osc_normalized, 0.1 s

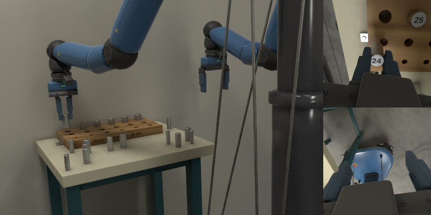R 526 -182 140, 0 0 -100, 0 -100 0, 94. L 581 399 98, -1 0 -100, -15 -99 0, 23. Base. Camera -715 649 358, 89 -42 -19, -44 -90 -5

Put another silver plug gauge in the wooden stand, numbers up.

[0.000, 0.000, 0.000, 0.000, 0.000, 0.000, -1.00, 0.103, -0.024, -0.027, 0.000, 0.000, 0.000, 1.00, 0.000, 0.000, 0.000]
